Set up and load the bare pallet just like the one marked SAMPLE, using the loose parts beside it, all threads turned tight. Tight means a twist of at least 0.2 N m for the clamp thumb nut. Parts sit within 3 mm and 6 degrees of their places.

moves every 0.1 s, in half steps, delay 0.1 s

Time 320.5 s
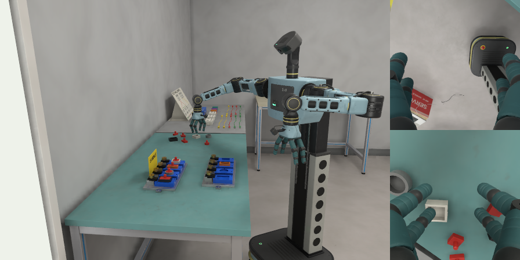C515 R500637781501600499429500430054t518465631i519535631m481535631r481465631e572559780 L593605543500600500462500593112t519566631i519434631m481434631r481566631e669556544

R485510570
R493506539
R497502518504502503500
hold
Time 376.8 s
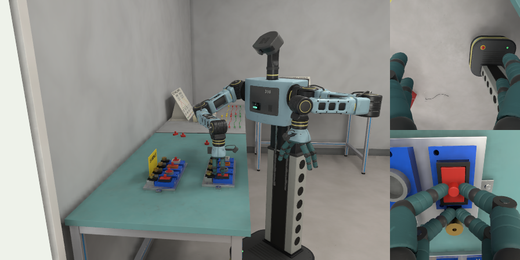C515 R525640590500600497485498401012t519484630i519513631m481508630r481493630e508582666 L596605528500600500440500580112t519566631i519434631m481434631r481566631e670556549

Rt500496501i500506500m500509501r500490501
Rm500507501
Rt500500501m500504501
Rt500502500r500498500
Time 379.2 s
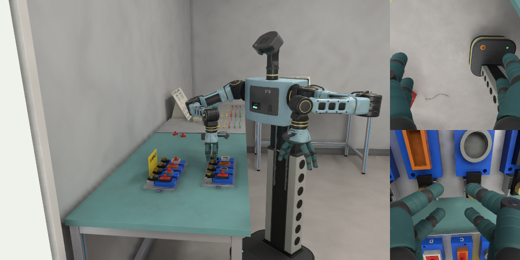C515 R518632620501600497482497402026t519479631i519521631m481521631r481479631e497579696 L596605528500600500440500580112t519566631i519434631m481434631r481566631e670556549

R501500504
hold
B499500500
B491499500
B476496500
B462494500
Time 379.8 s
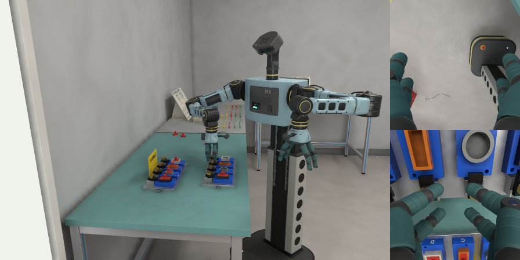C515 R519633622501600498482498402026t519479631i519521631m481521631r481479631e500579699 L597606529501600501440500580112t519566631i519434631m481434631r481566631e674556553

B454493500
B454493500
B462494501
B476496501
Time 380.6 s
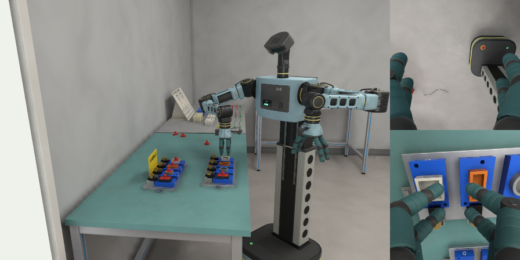C515 R536632639501600497482498402026t519479631i519521631m481521631r481479631e515579714 L615605547500600500440500580112t519566631i519434631m481434631r481566631e688556568

hold
hold
hold
hold
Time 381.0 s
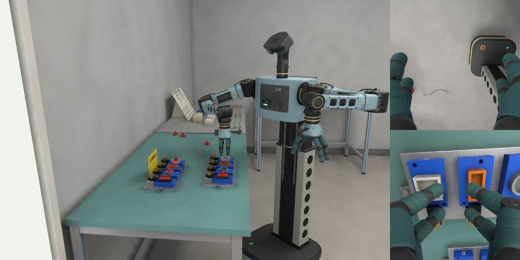C515 R537632640501600497482497402026t519479631i519521631m481521631r481479631e515579714 L615605548500600500440500580112t519566631i519434631m481434631r481566631e688556568

R494500511
R491498529
R483498560500502500500
R474498587500504500500
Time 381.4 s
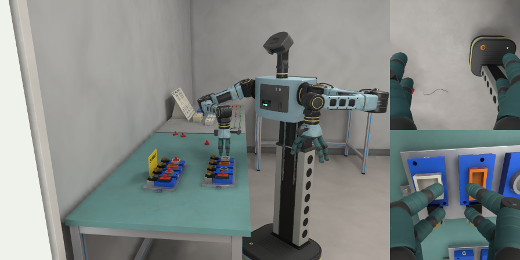C515 R535632641501600497482498402026t519479631i519521631m481521631r481479631e515578718 L615606547500600500440500580112t519566631i519434631m481434631r481566631e688556568

R462500615
R457500634502506500500
R455500646502506500500
R458500653502506500500
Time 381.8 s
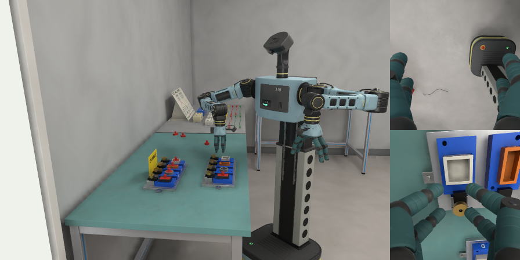C515 R530632656501600497480497402026t519479631i519521631m481521631r481479631e515576733 L615605547500600500440500580112t519566631i519434631m481434631r481566631e688556568

R459500657502506498500
R461500657502506498500
R463502658504506501500
R465504658504506501500
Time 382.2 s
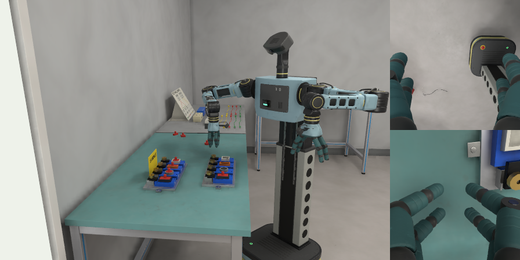C515 R522632683501600497476498403026t519479631i519521631m481521631r481479631e527564763 L615605547500600500440500580112t519566631i519434631m481434631r481566631e688556568

R467506657504506501500
R471508657502506500500e607420583
R473510658502506500500e608426567
R475510658502508500500e604434552
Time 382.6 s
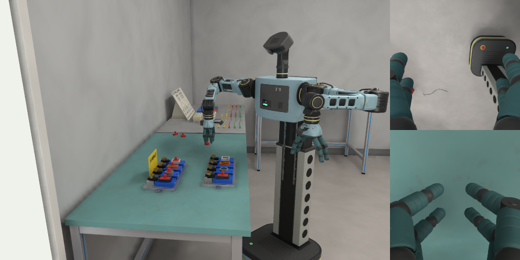C515 R516634708500600498473499404026t519479631i519521631m481521631r481479631e544551778 L615605547500600500440500580112t519566631i519434631m481434631r481566631e688556568

R477510658e597440538
R479508657502506500500e587448526
R483508647502506500500e574458518
R486508630502506500500
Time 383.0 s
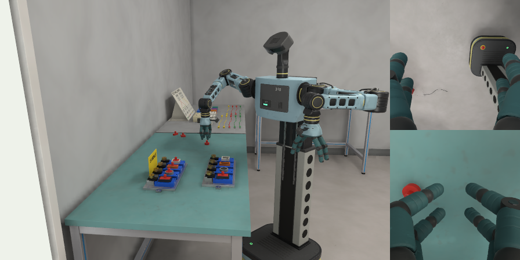C515 R513635730500600499470499405026t519479631i519521631m481521631r481479631e555544783 L615605547500600500440500580112t519566631i519434631m481434631r481566631e688556568

R492506600
R495504570
R496502542502502500500
hold
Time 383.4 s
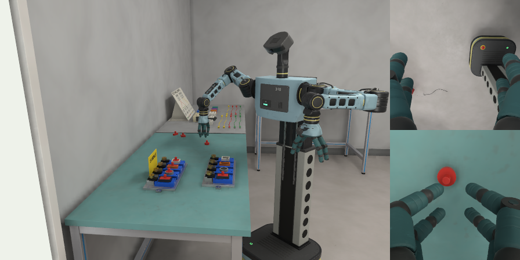C515 R511636748500600499468499405026t519479631i519521631m481521631r481479631e563539784 L615605547500600500440500580112t519566631i519434631m481434631r481566631e688556568

hold
R502500502
hold
hold
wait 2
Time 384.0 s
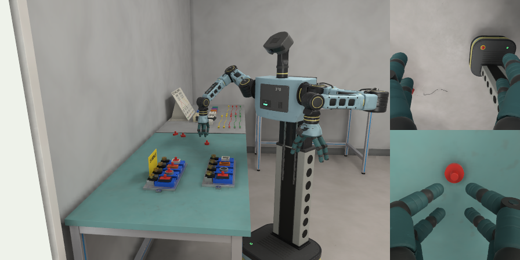C515 R510637751500600500467500405026t519479631i519521631m481521631r481479631e564539784 L615605547500600500440500580112t519566631i519434631m481434631r481566631e688556568

R502500498
hold
R502500498
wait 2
R504518501
R506536501
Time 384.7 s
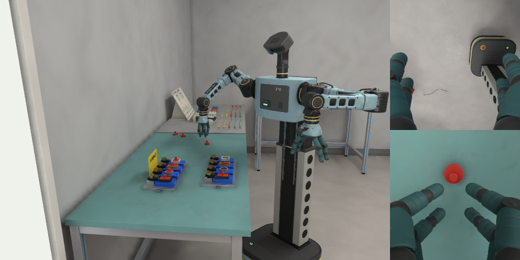C515 R510637750500600500467500405026t519479631i519521631m481521631r481479631e564539784 L615605547500600500440500580112t519566631i519434631m481434631r481566631e688556568

R506550501502500502500
R504552501
R502542502
R502530502500500500500
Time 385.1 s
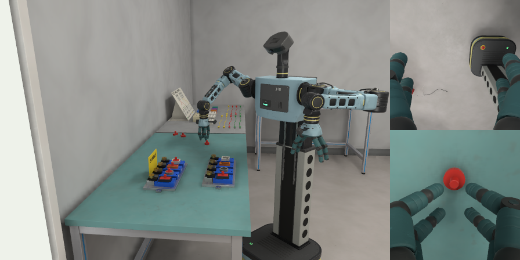C515 R511645750500600500467500405026t519479631i519521631m481521631r481479631e559541784 L615605547500600500440500580112t519566631i519434631m481434631r481566631e688556568

R502516500
hold
hold
Rt500504500i500495500m500495500r500505500
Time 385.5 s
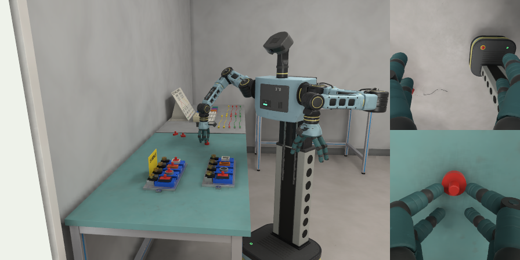C515 R511647750500600500467500405026t519479631i519521631m481521631r481479631e558542783 L615605547500600500440500580112t519566631i519434631m481434631r481566631e688556568

hold
Rt500504500m500495500r500505500
Rt500504500i500495500m500495500r500505500
Rt500504500i500495500m500495500r500505500
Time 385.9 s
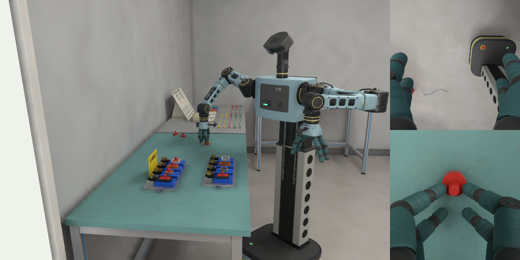C515 R511648750500600500467500405018t519483631i519517631m481517631r481483631e558542783 L615605547500600500440500580112t519566631i519434631m481434631r481566631e688556568

Rt500504500m500495500r500505500
Rt500504500i500495500m500495500r500505500
Rt500499500i500501500m500495500r500505500
Ri500501500m500495500r500505500
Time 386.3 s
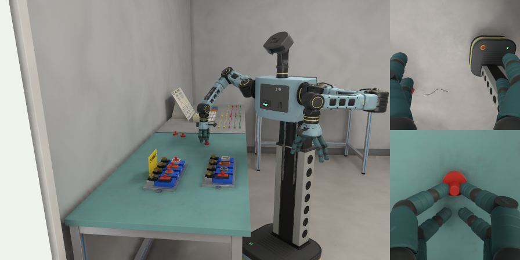C515 R511647750500600500467500405010t519487631i519513631m481510631r481489631e558542783 L615605547500600500440500580112t519566631i519434631m481434631r481566631e688556568

Rm500495500r500505500
Ri500499500m500498500r500503500
Rt500505499i500491497m500493497r500506497
Rt500504501i500495500m500497500r500503500
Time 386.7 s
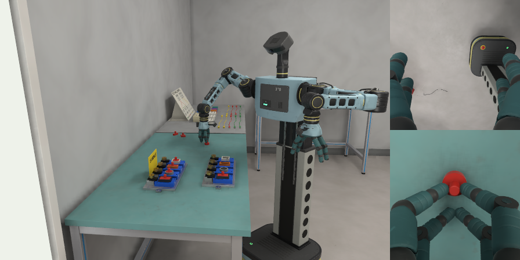C515 R511647750500600500467500405012t519485631i519514631m481507631r481493631e558542783 L615605547500600500440500580112t519566631i519434631m481434631r481566631e688556568

Rt500501500i500499499m500498499r500502499
Rt500504498i500492497m500491496r500509496
Rt500509495i500484492m500484491r500516491
Rt500512494i500480490m500480489r500520489
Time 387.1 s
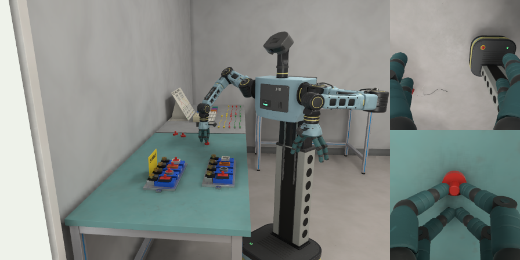C515 R511647750500600500467500405009t519487631i519512631m481506631r481494631e558542783 L615605547500600500440500580112t519566631i519434631m481434631r481566631e688556568

Rt500511495i500482491r500519490
Ri500482491
hold
hold
R502486498
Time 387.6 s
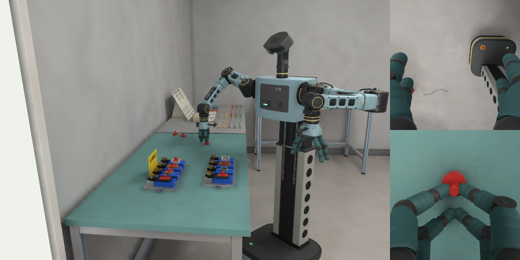C515 R511647750500600500467500405007t519488630i519511631m481505631r481495631e558542783 L615605547500600500440500580112t519566631i519434631m481434631r481566631e688556568

R503466494
R505434474e530488505
R507406449500498500500
R512384411500496500500
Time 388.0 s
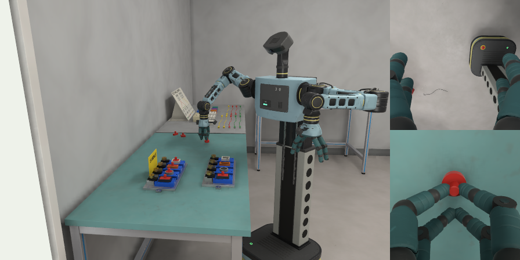C515 R511639747500600500468500405007t519488630i519511631m481505631r481495631e562540784 L615605547500600500440500580112t519566631i519434631m481434631r481566631e688556568

R514376379500494500500
R519390355500494500500
R521412343500494500500
R522444337500494498500
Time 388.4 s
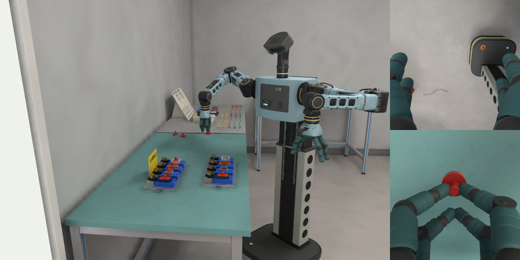C515 R514621726499600501470500404007t519488630i519511631m481505631r481495631e558541783 L615605547500600500440500580112t519566631i519434631m481434631r481566631e688556568

R520470335498492498500
R521486333498492500500
R521494331
R521498329498494502500
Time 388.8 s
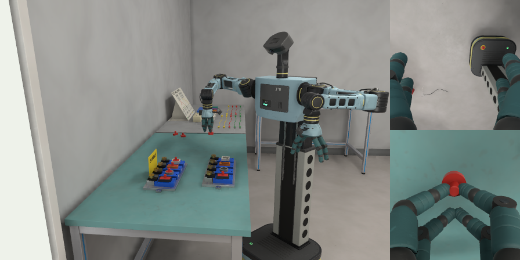C515 R517618699500600501474501403007t519488630i519511631m481505631r481495631e535555772 L615605547500600500440500580112t519566631i519434631m481434631r481566631e688556568

R523498329498494502500e382594354
R523498331498494502500e402578337
R523500333498492502500
R523508333
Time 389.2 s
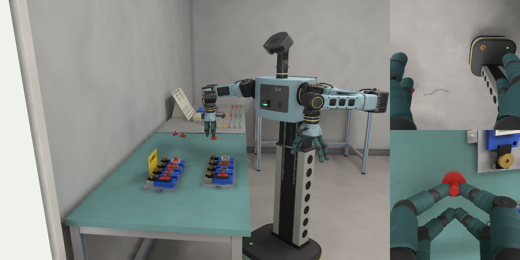C515 R520618672500600501477501403007t519488630i519511631m481505631r481495631e518569748 L615605547500600500440500580112t519566631i519434631m481434631r481566631e688556568

R523518333498492502500
R523532333
R523544333498492502500
R523552333
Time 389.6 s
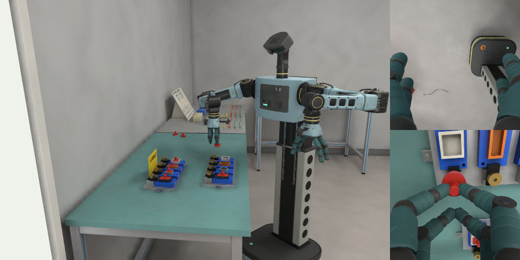C515 R523622645500600501481501402007t519488630i519511631m481505631r481495631e514576720 L615605547500600500440500580112t519566631i519434631m481434631r481566631e688556568

R522556335498492502500
R520556347e539510355
R517552365496494501500
R511542396
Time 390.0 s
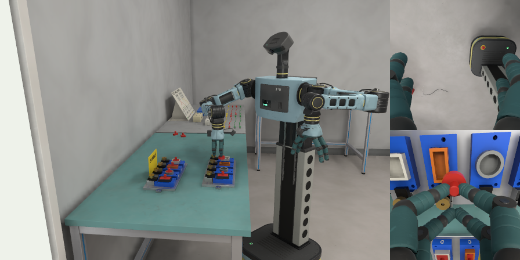C515 R527631619501600502484502401007t519488630i519511631m481505631r481495631e520579695 L615606547500600500440500580112t519566631i519434631m481434631r481566631e688556568

R507532430495496503500
R503518462
hold
hold
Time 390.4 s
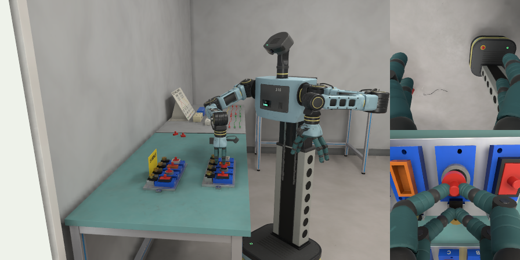C515 R528635610500600501486501401007t519488630i519511631m481505631r481495631e524579686 L615605547500600500440500580112t519566631i519434631m481434631r481566631e688556568

hold
hold
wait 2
R499500506
hold
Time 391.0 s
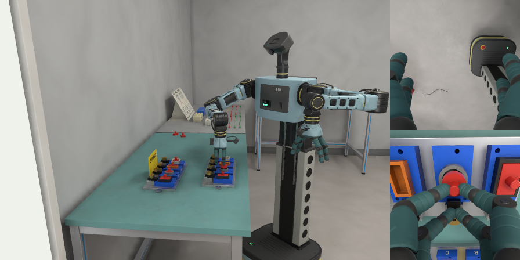C515 R528635610499600500486500401007t519488630i519511631m481505631r481495631e524579687 L615605547500600500440500580112t519566631i519434631m481434631r481566631e688556568

hold
R499498504
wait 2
R500504502499500496500
R498508502497500493500
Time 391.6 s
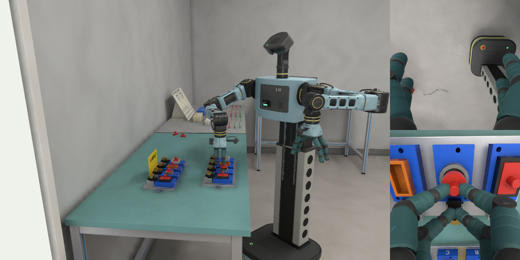C515 R527635610499600500486500401007t519488630i519511631m481505631r481495631e524580687 L615605547500600500440500580112t519566631i519434631m481434631r481566631e688556568

R497508504495500493500
R499506504
R501506504
R502508502
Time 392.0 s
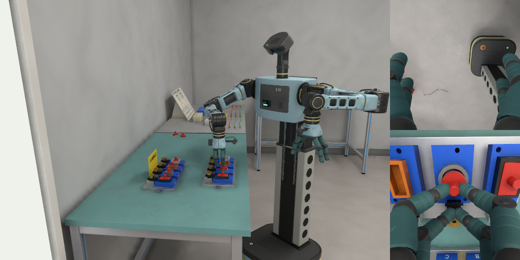C515 R527636610503600498486499401007t519488630i519511631m481505631r481495631e524581688 L615605547500600500440500580112t519566631i519434631m481434631r481566631e688556568

R502512502500500500500
R500514502
R500516502
R499516504
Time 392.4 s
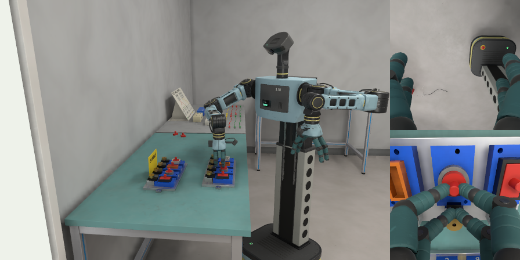C515 R527638610503600498486499401007t519488630i519511631m481505631r481495631e524581688 L615605547500600500440500580112t519566631i519434631m481434631r481566631e688556568

R501512504
hold
hold
hold
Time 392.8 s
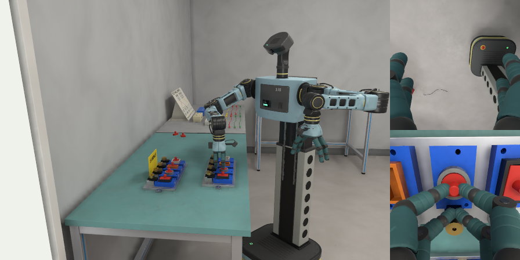C515 R527640610503600498486499401007t519487630i519511630m481505631r481494631e524582688 L615605547500600500440500580112t519566631i519434631m481434631r481566631e688556568

Rt500505498i500490496m500490495r500510495
Rt500500501i500501500m500499500r500499500
Rt500498500i500502500m500502500r500498500
Rt500496500i500504500m500504500r500496500
Rt500493500i500506500m500512500r500490500
Rt500492500i500507500r500490500
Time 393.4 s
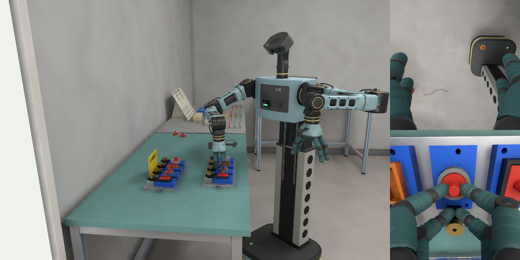C515 R527640610503600498486499401015t519483630i519514630m481510631r481490631e524582688 L615606547500600500440500580112t519566631i519434631m481434631r481566631e688556568

hold
Rt500501500i500502500
Rm500502500r500498500
Rt500503501
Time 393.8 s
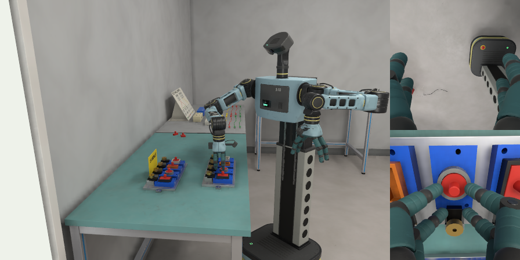C515 R527640610503600498486499401023t519480630i519519631m481518631r481482631e524582688 L615605547500600500440500580112t519566631i519434631m481434631r481566631e688556568

hold
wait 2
R499486504t500498500i500502501m500502500r500497500
R498470510
R495446528500498500500i500502500m500502500r500498500
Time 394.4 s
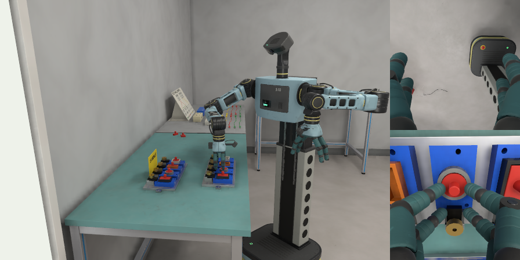C515 R527640610503600498486499401023t519480631i519520631m481519631r481480631e524582688 L615605547500600500440500580112t519566631i519434631m481434631r481566631e688556568

R491430551500496500500
R482436586500494500500
R474454617500494500500
R470474641502492498500e462490631
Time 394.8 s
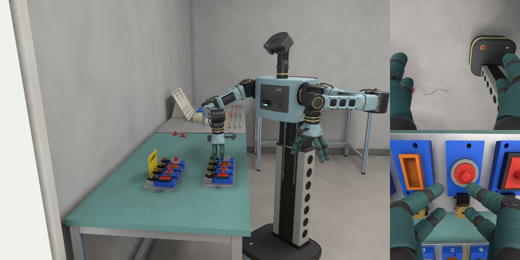C515 R526631616502600498488498401026t519479631i519521631m481521631r481479631e520580695 L615606547500600500440500580112t519566631i519434631m481434631r481566631e688556568

R467488655502492498500e471488645
R466496663502490498500e484486654
R468498665502490498500e497480658
R467500667502490498500
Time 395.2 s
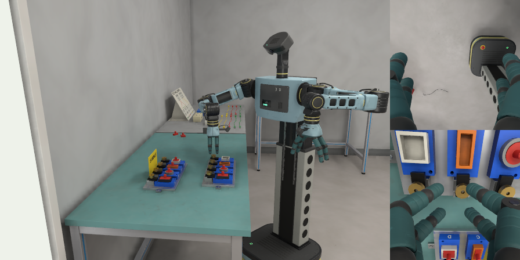C515 R520628642502600497493498400026t519479631i519521631m481521631r481479631e514577724 L615605547500600500440500580112t519566631i519434631m481434631r481566631e688556568

R467500667502490498500
R467500667502490498500
R468500665502490498500
R468502665502490500500
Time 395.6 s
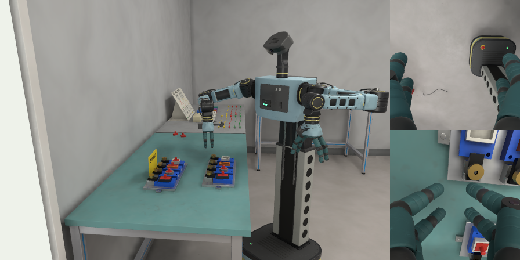C515 R514628668503600497498498400026t519479631i519521631m481521631r481479631e519571749 L615605547500600500440500580112t519566631i519434631m481434631r481566631e688555568

R468504665502492500500
R468510665502492500500
R468518665502490498500
R468524665502490498500
